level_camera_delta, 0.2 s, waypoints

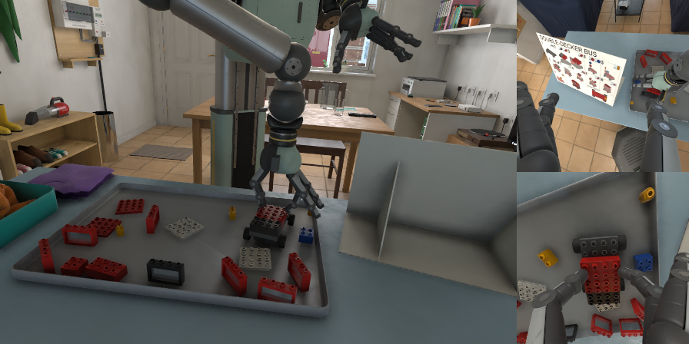R 61 337 634, -2 100 -1, 95 1 -31, 45, tips 0 -32 145, 23 100 132, 0 31 147, -23 98 133. L 256 16 748, 19 77 -61, -98 22 -3, 126, tips 0 76 145, 23 -103 129, 0 -74 147, -23 -103 129. Base. Camera 410, 2 38 92, 100 -6 0

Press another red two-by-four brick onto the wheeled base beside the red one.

R500501500500500500510t500494500i500502498m500504500r500505496 L500500500t500500500i500501500r500501500 B500500500
